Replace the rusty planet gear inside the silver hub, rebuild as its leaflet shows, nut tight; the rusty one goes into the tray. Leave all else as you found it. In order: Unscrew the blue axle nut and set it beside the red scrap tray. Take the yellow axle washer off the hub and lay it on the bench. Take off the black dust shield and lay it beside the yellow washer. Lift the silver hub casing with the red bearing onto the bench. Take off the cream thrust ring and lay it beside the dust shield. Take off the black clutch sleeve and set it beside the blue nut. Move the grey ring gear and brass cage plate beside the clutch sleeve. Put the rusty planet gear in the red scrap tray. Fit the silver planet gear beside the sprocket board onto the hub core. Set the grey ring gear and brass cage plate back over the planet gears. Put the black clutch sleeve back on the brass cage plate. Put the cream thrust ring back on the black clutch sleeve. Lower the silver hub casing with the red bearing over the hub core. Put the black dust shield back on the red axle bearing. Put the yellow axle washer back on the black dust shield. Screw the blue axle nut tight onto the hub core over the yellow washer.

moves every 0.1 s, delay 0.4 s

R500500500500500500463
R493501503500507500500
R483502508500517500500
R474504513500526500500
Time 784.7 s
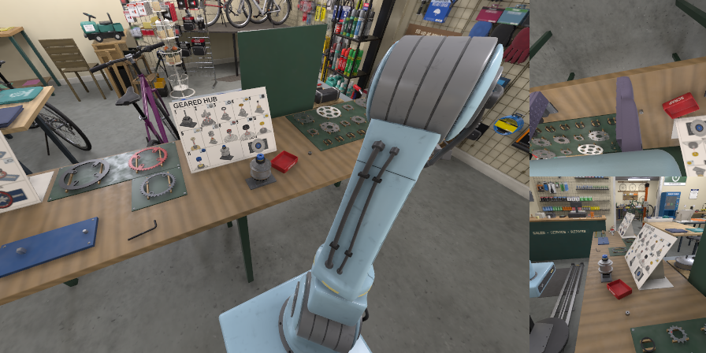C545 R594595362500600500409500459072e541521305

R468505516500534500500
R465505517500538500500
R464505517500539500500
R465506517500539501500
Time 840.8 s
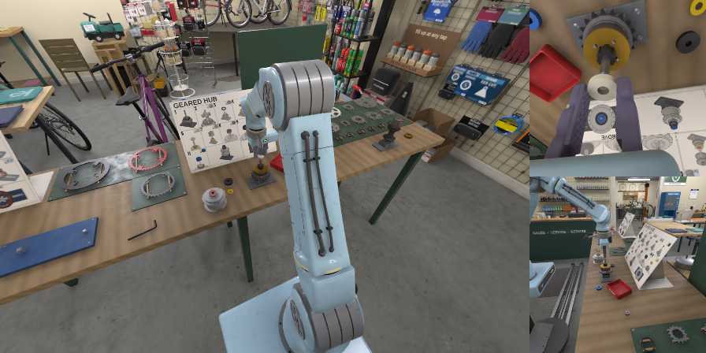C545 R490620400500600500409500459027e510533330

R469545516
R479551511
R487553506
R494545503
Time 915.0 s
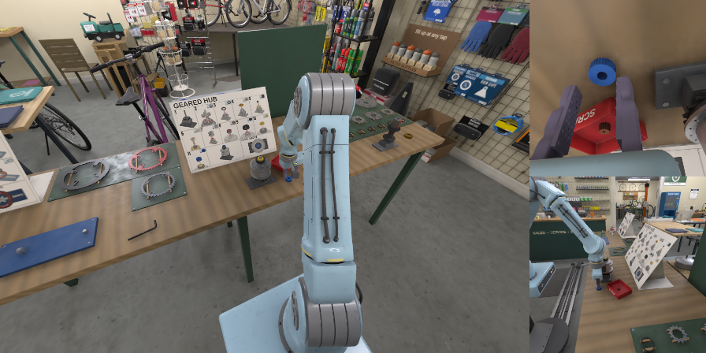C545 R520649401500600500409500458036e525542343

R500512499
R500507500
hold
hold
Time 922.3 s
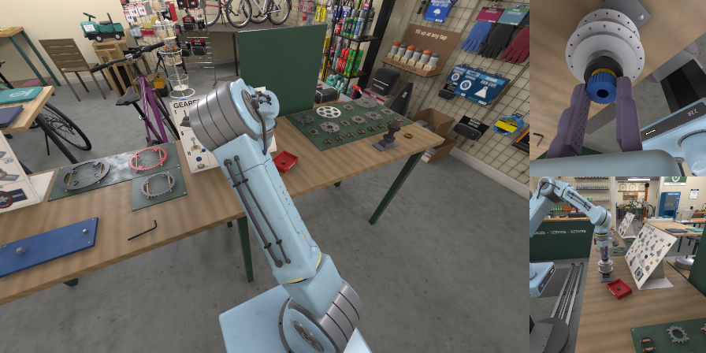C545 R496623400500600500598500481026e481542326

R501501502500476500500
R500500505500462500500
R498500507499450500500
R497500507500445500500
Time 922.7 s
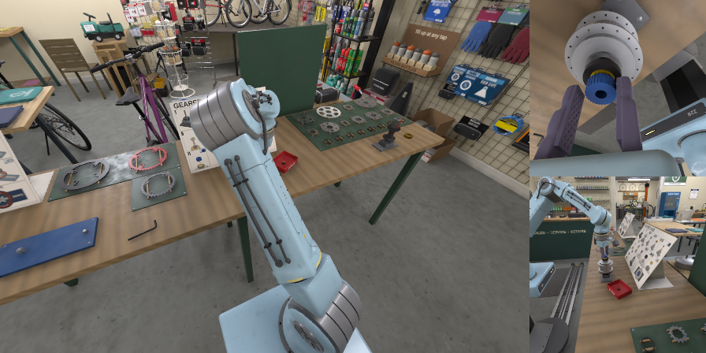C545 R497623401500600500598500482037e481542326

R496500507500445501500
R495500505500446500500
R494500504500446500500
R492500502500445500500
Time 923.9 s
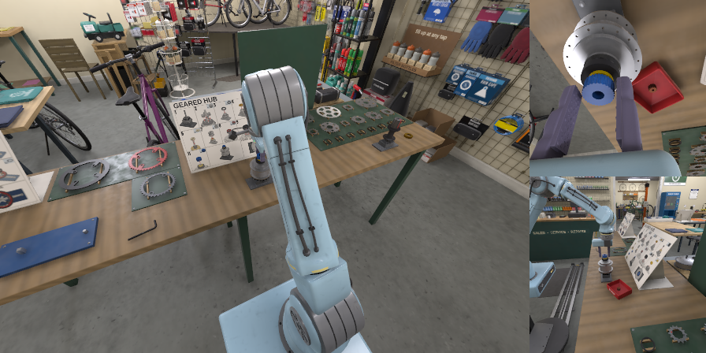C545 R491623405500600500455500589036e501537332

R500500493500446500500
R502500493500446501500
R503500493500446501500
R504500493500445500500
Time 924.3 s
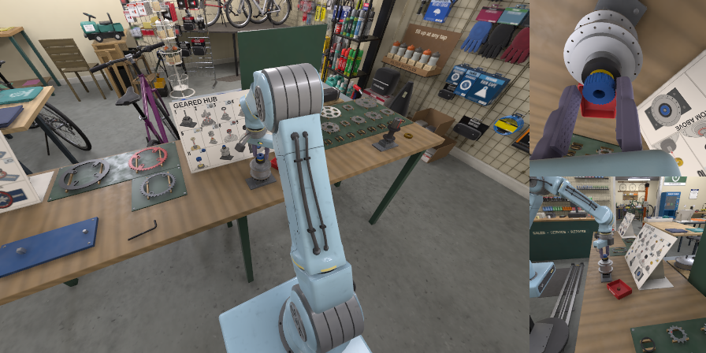C545 R489623402500600500403500526036e507536332

R505500494500445500500
R506500496500446500500
R508500498501447501500
R507500499501447501500
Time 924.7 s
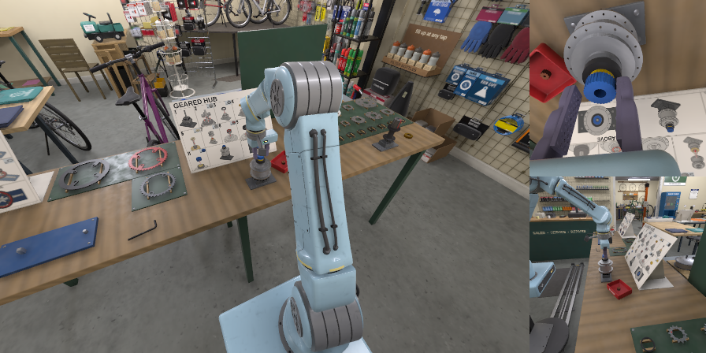C545 R490623399500600500416500446036e514534332

R508500500500447500500
R507500502500448500500
R506500503500449501500e520505506
R506500504500449501500
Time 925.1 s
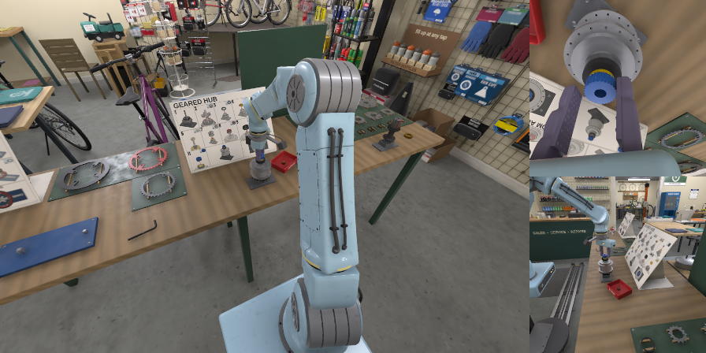C545 R493623397500600500493500400036e523534333

R505500506500448501500
R503500505501454500500
R502500504501464500500
R501500503500478500500
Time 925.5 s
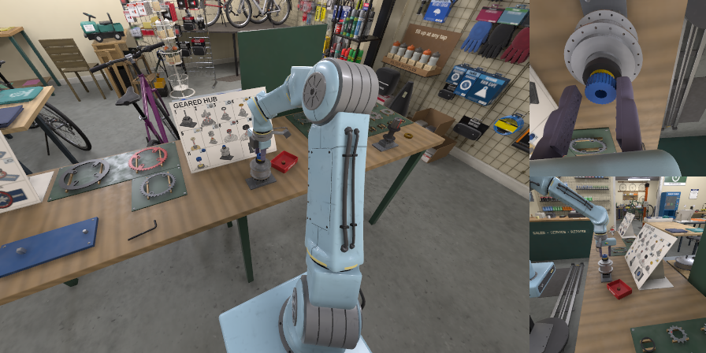C545 R495623398500600500558500419036e529535335

R501500502500491500500
R500500500
hold
R500500500500501500464
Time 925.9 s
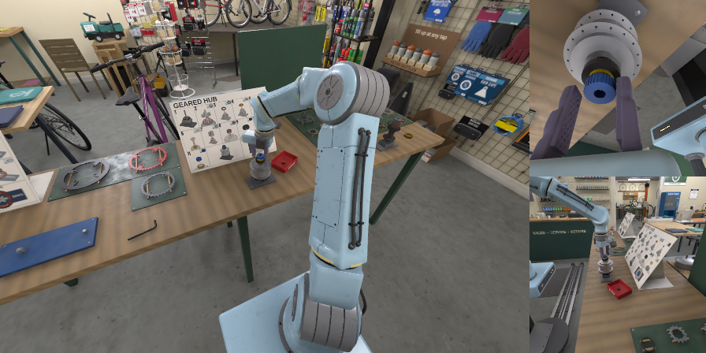C545 R497623400500600500596500474036e535537337

R499500500
R498501500
R499501500
hold
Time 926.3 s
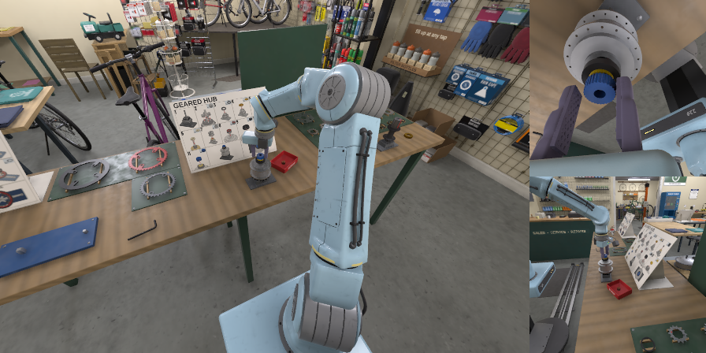C545 R497623401500600500598500482036e535538338

R499501499499507500500
R499501498499519500500
R498501497500532500500
R497501496500544500500
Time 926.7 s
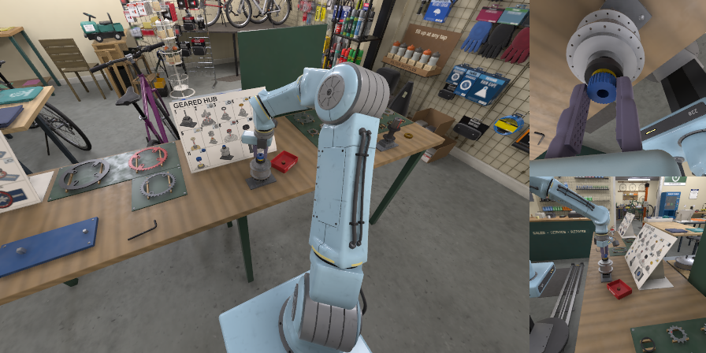C545 R497623401500600501598500481027e535538338

R496501496499551500500
R495501497499553499500
R494501498499553499500
R494501499499552499500
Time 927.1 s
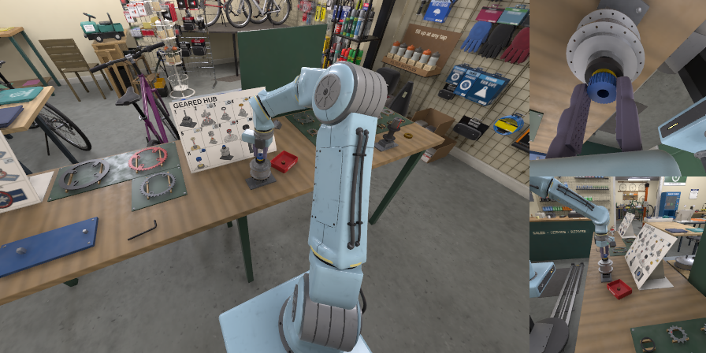C545 R496623400500600500589500455026e533537337

R494501500499552499500
R493501502499554499500
R494501503499555499500
R494501504499554500500
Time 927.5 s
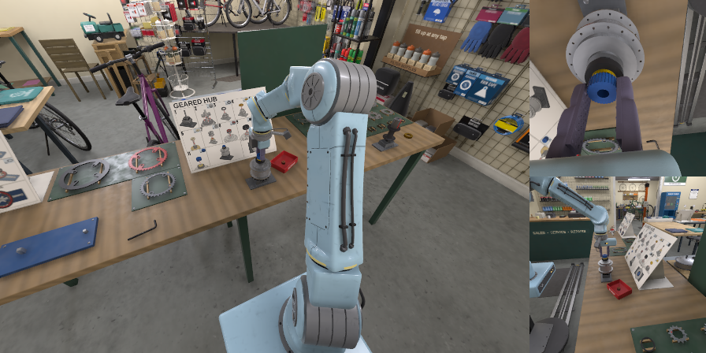C545 R494623398500600500531500405026e526534334

R495501505500555500500
R496501506499555500500
R497501507499555500500
R499501508500554500500e488504502
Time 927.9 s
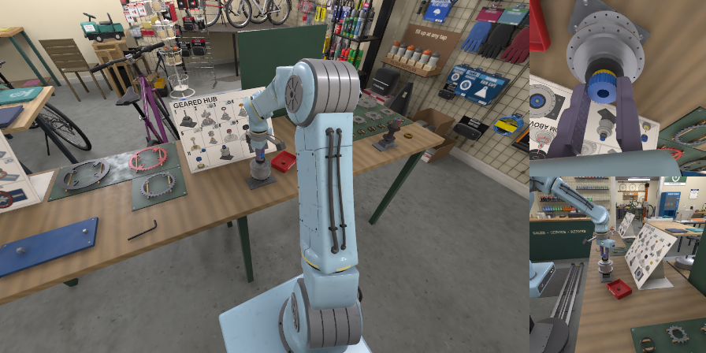C545 R492623398500600500452500412026e519534332

R500501508500555500500e488504502
R501501507499555500500e487504502
R503501507499555500500
R504501506500555499500
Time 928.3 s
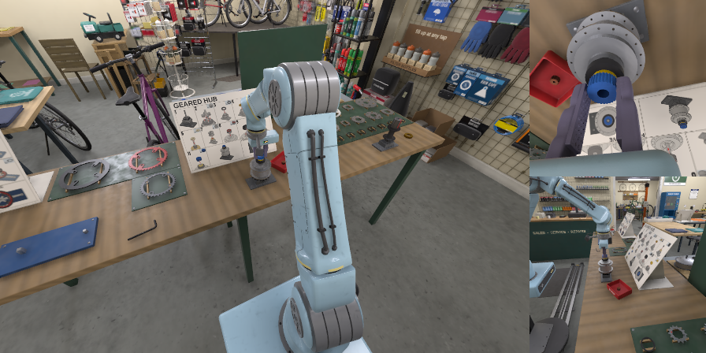C545 R490623400500600500403500476026e512534332

R505501505500555499500
R506501504500555500500
R506501503500554500500
R507501501499555500500
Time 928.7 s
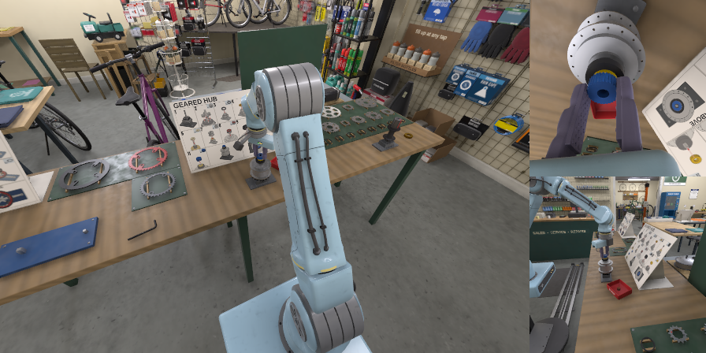C545 R490623403499600500417500556026e506536332

R507501500499555500500
R506501498499555499500
R506501497499555499500
R505501496500555500500
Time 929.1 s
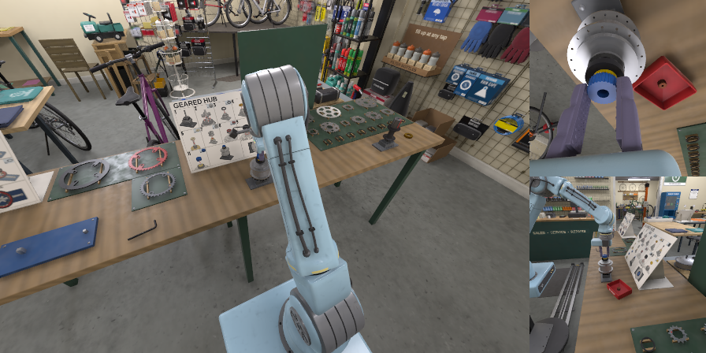C545 R493623404500600500486500599026e500537331

R504501495500555500500
R503501494500555500500
R502500494500551500500
R500500495500540500500e487504496
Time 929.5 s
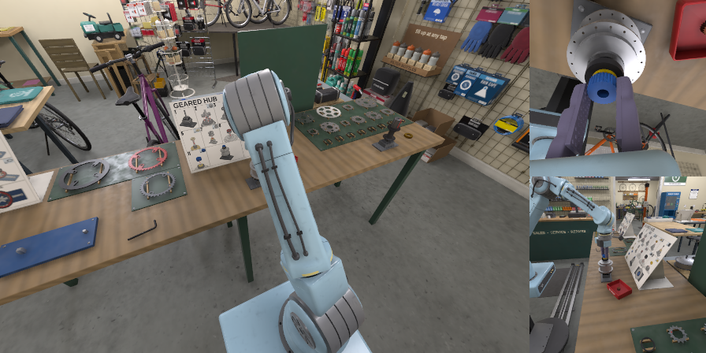C545 R495623404500600500564500576026e493539330

R500500497500526500500
R500500499500512500500
hold
R500500500
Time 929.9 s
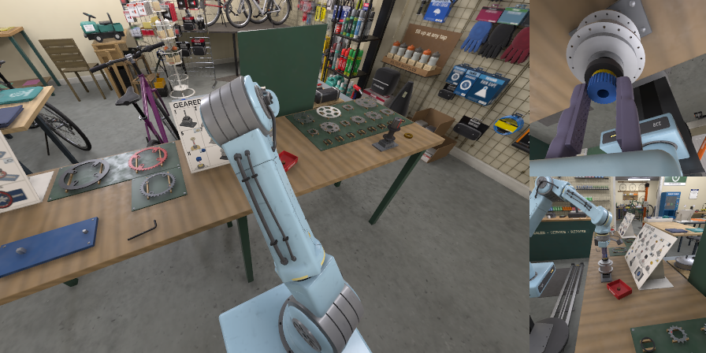C545 R496623401500600500600500505026e485541327

R500500500500500500500
R501500500500500500510
R502500499
R503500500500496500500
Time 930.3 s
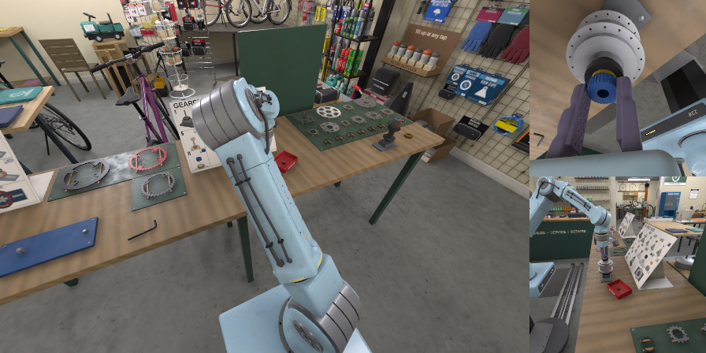C545 R496623400500600500598500481026e482542326

R502500502500485500500
R500500504500472500500
R498500506500458500500
R498500507500449500500
R497500507500445500500
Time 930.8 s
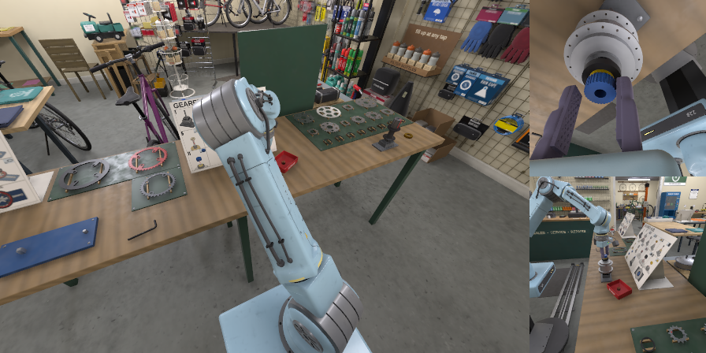C545 R497623400500600500599500483036e483541326

R496500506500446500500
R494500505500446500500
R493500504500445500500
R492501502500445500500
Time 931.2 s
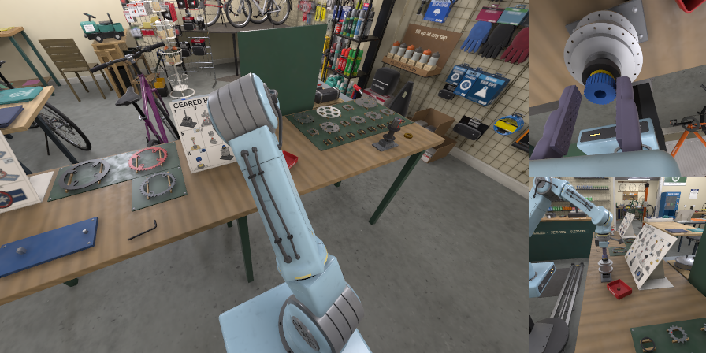C545 R497623403500600500591500542036e489539329

R492500501500445500500
R493500499500445500500
R493500497500445500500
R494500496500446500500
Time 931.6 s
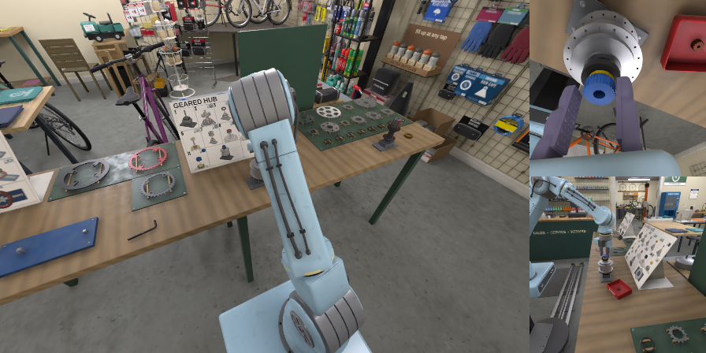C545 R494623405500600500531500595036e497538331

R495500495500446500500
R496500494500446500500
R497500493500445500500
R498500492500445500500
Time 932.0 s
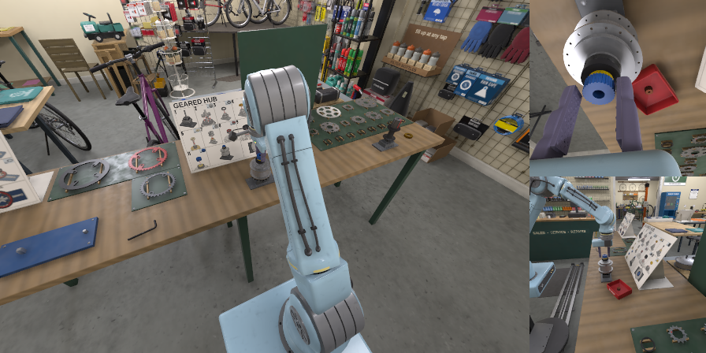C545 R491623405500600500449500586036e502537332

R500500492500445500500
R502500493500445501500
R504500493500446501500
R505499494500446500500
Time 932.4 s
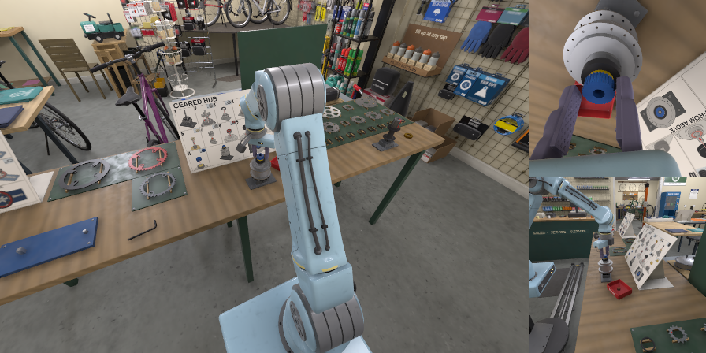C545 R489623402500600500402500520036e508535333

R505499495500445500500
R506500497500447500500
R508500498501448501500
R507500499501447501500
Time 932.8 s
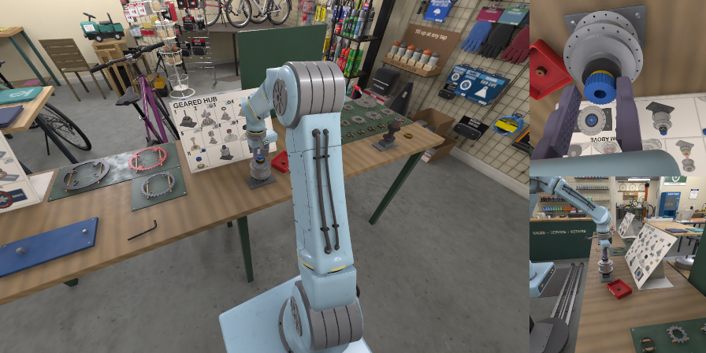C545 R490623399500600500419500441036e515534332

R507500500500448500500
R507501502500448500500
R507500504500447501500
R506500505500448501500
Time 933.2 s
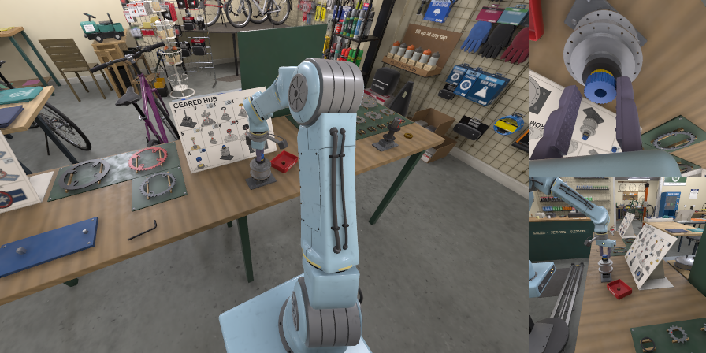C545 R493623397500600500489500401036e522534333

R504500505500450501500
R503500505501457501500
R502500504501468500500
R501500503500483500500
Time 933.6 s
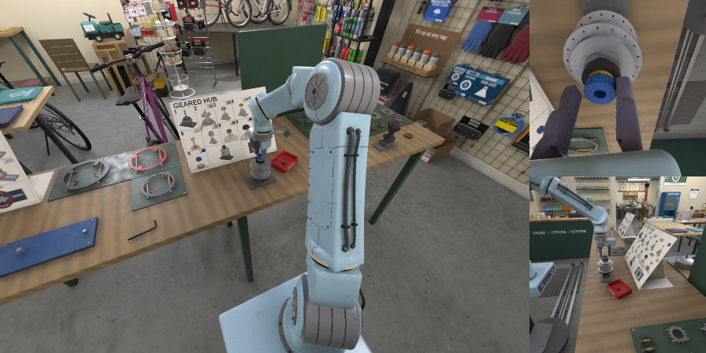C545 R496623398500600500564500423036e529535335

R500500501
R500500500500499500500
hold
R499500500500500500464
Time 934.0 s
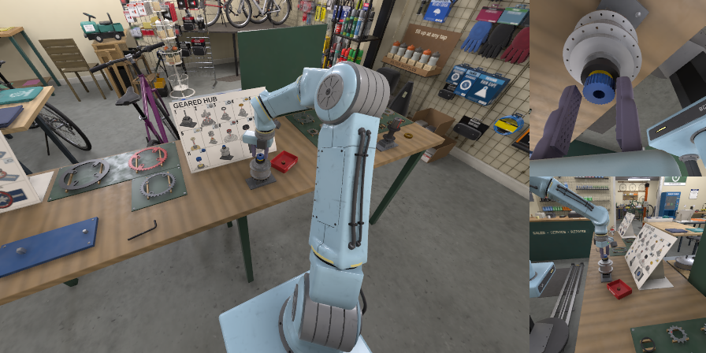C545 R497623400500600500597500476036e534537337

R499501500
R498501500
hold
R499501499500502500500
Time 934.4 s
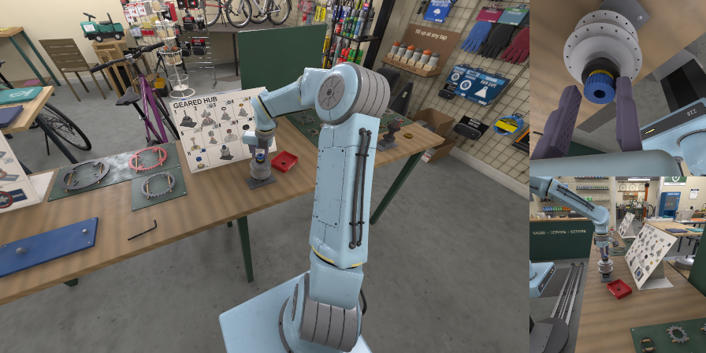C545 R497623401500600500598500481036e535538338

R499501499499511500500
R499501497499522500500
R498501496500536499500e493496496
R497501495499547499500
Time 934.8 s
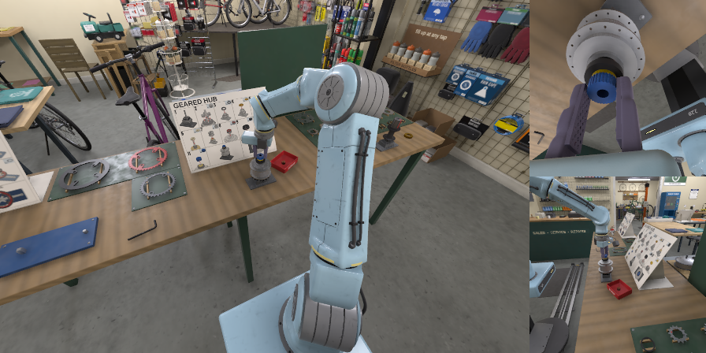C545 R497623401500600500598500481027e535538338

R495501496499552499500
R495501497499552499500
R494501498499552499500
R493501499499552499500
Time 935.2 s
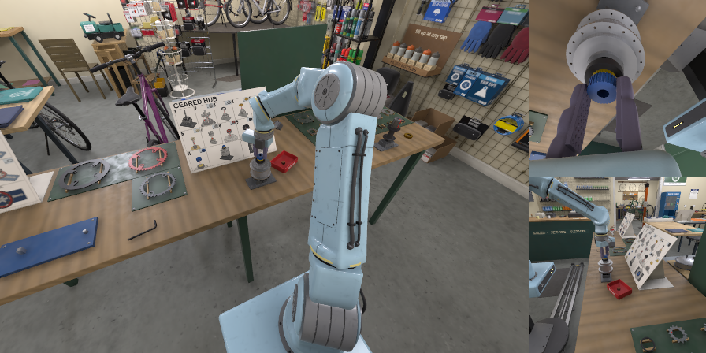C545 R496623400500600500582500442026e531536336

R493501501499553499500
R493501502499555500500
R494501503499554500500
R494501505499554499500
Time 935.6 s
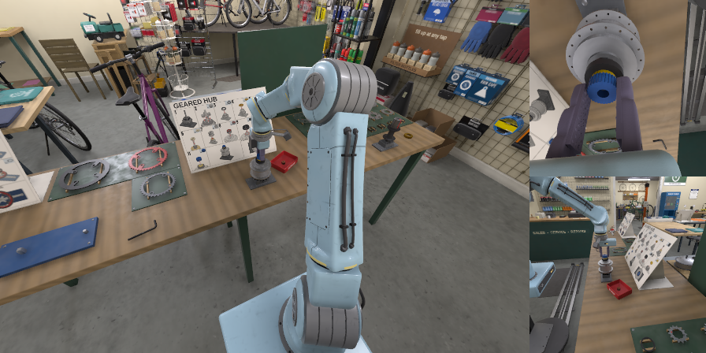C545 R494623398500600500526500403026e526535334

R495501506499556500500
R496501507500555500500
R498501507500554500500
R499501508500555500500
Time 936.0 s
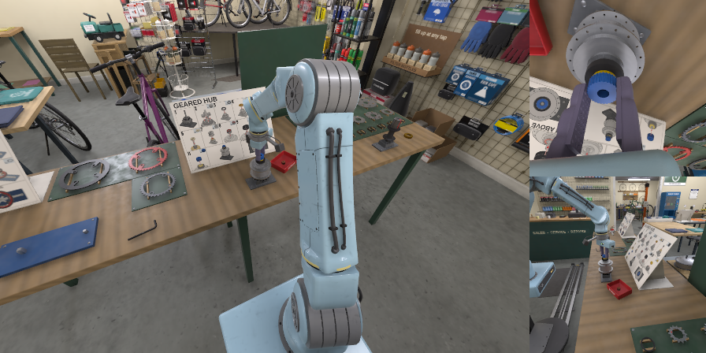C545 R492623398500600500448500415026e519534333

R500501507499555500500
R502501507499555500500
R503501507500554500500
R504501506500555499500
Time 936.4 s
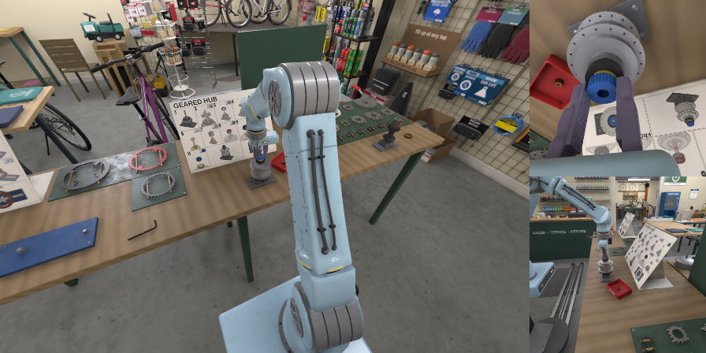C545 R490623401500600500400500493026e510535332

R505501505499556499500
R506501504500555500500e489503500
R506501502500555500500e489503499
R507501501500555499500e487503498
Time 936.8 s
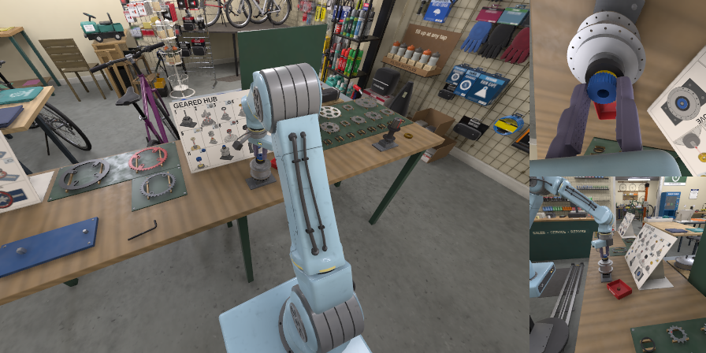C545 R491623403500600500421500561026e505536332

R506501499500555499500
R506501498500555500500
R505501497500554500500
R504501496499555500500
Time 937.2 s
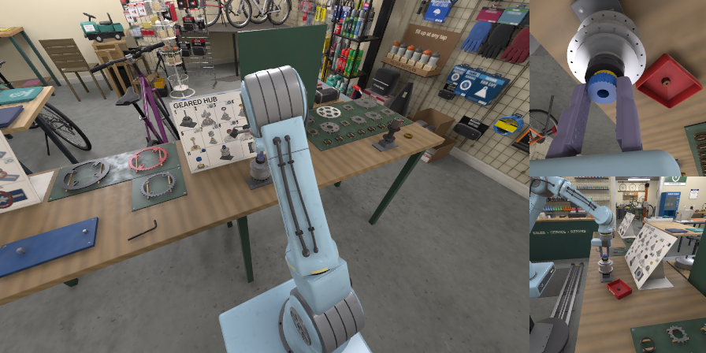C545 R493623404500600500503500600026e498538331

R503501495500556500500
R502500494500555500500
R501500495500548500500
R500500496500536500500
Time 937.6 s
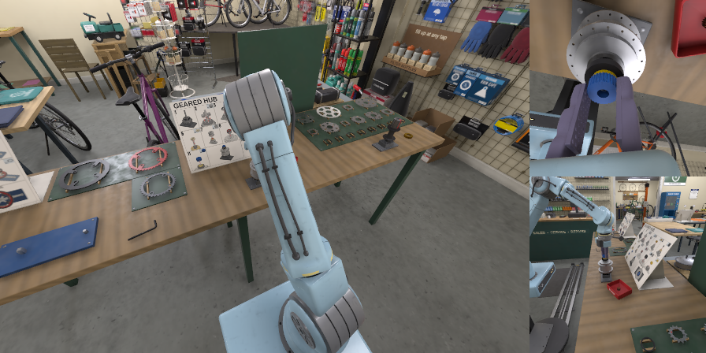C545 R495624404500600500569500572026e493539330

R500500497500522500500
R500500499500509500500
hold
hold
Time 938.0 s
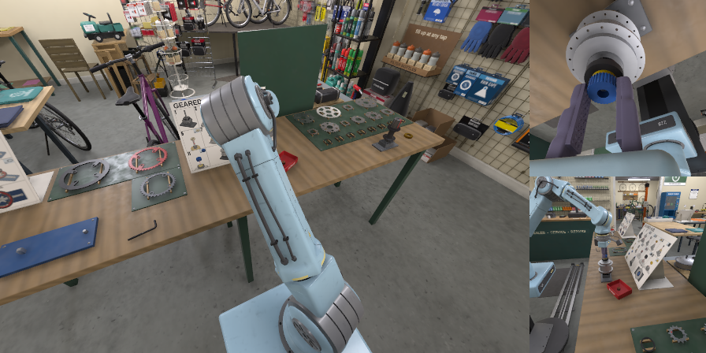C545 R496624401500600500600500494026e483541327

R501500500500499500510
R503500499500498500500
R503500501500488500500
R501500503500476500500
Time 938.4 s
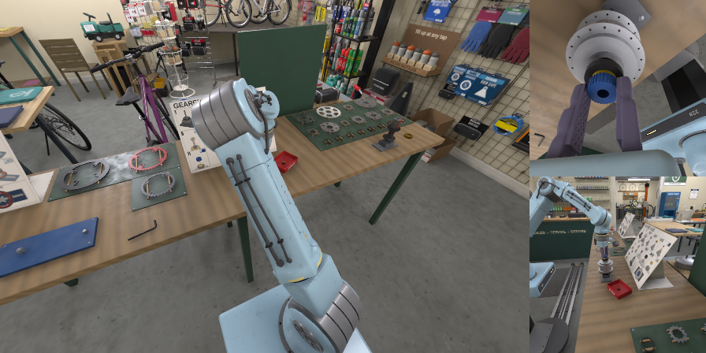C545 R496624400500600500598500480026e482542326

R499500506500462500500
R498500507500450500500
R497500507500446500500
R496500506500446500500
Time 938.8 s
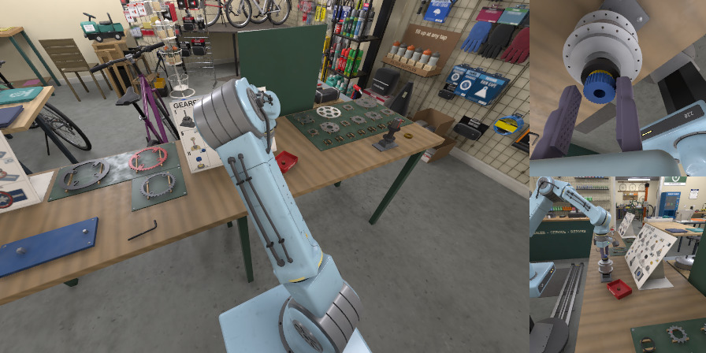C545 R497624401500600500599500488036e483541327

R495500505500446500500
R494500505500445500500
R492501503500445500500
R492500501500445500500
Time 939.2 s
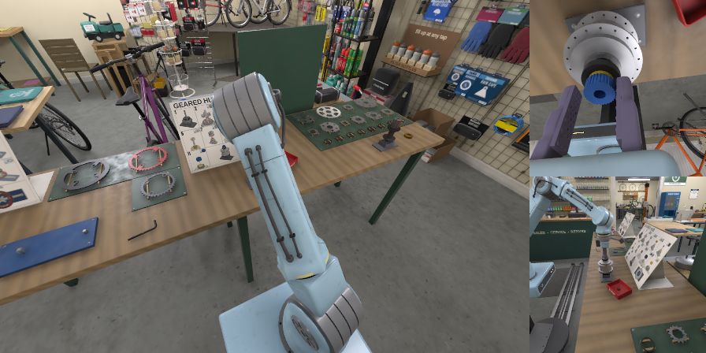C545 R496624403500600500578500563036e492539330

R493500499500446500500
R493500498500446500500
R493500497500446500500
R494500495500445500500
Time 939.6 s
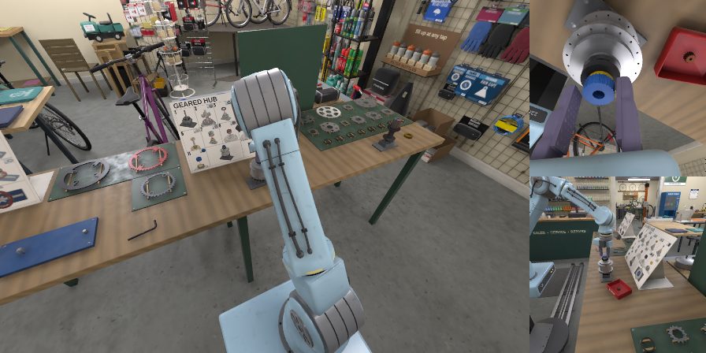C545 R494624405500600500515500599036e498538332

R496500494500446500500
R497500493500446500500
R498500492500445500500
R499500492500445500500
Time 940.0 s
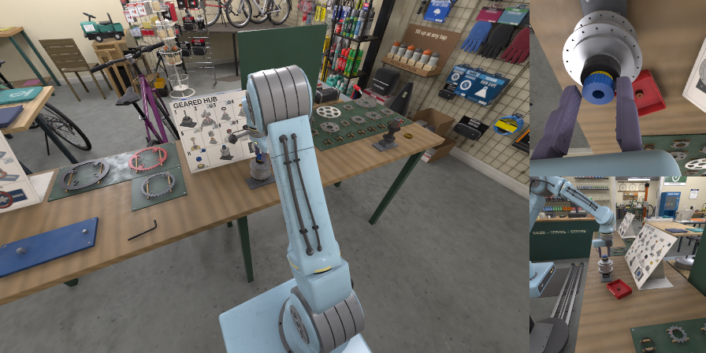C545 R490624404500600501429500571036e505537333

R501500493500445500500
R503500493500445500500
R505499494500446501500
R506499495500445501500
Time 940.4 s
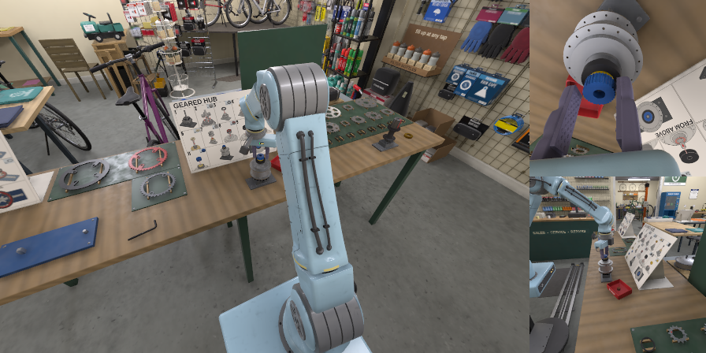C545 R489624401500600500400500505036e509535332

R507500496500446500500
R507500497501447500500
R507500499500448501500
R507500500500449501500
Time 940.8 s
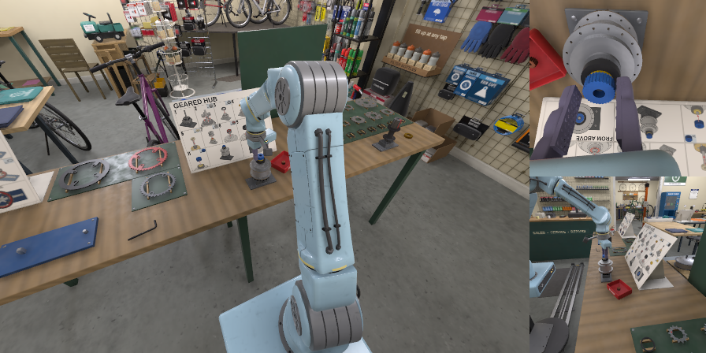C545 R491624398500600500437500423036e518534333

R507501502500449501500
R506500503501447500500e520505506
R506500505501448500500e519506507
R505500505500448501500
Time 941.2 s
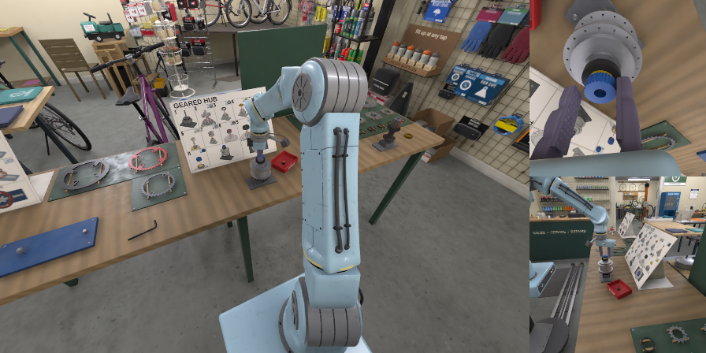C545 R493623397500600500503500400036e524534333

R503500505500454501500
R502500505500464500500
R501500503500479500500
R500500501500492500500
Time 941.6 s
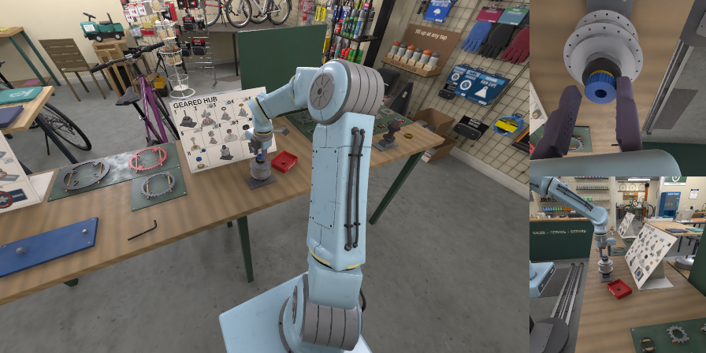C545 R496624399500600500573500432036e531536336

hold
hold
R500501500500500500464
R499501500
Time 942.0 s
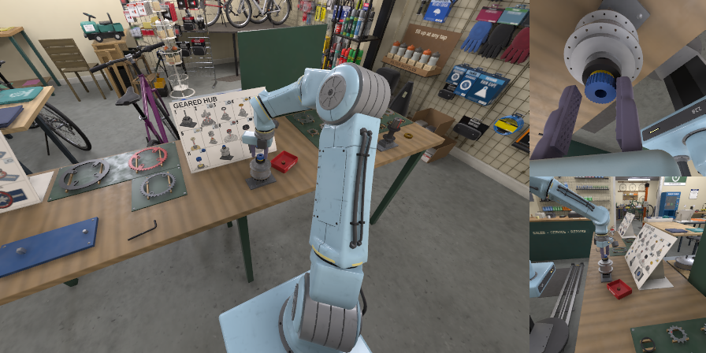C545 R497624401500600500598500479036e536538338

R498500500
hold
R499500499500502500500
R499500498500513500500
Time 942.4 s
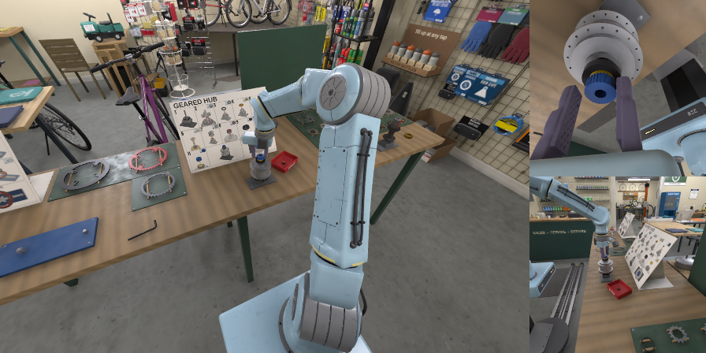C545 R497624401500600500598500481036e536538338

R499500497500525500500
R498500496499538500500
R497500496499547500500
R495500496500551499500
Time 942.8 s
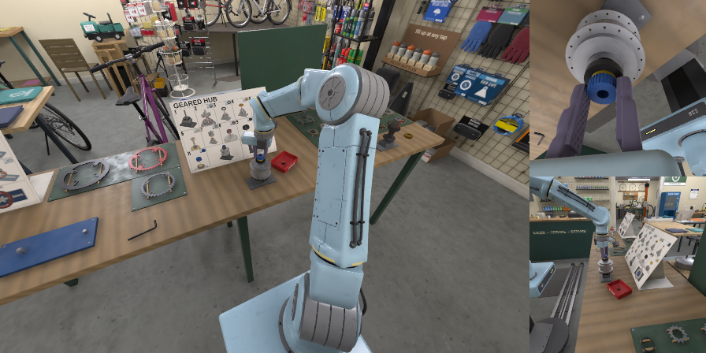C545 R496624401500600500598500480026e535538338

R494500497500553499500
R494500498499552500500
R494500499499552500500
R493500501499553499500
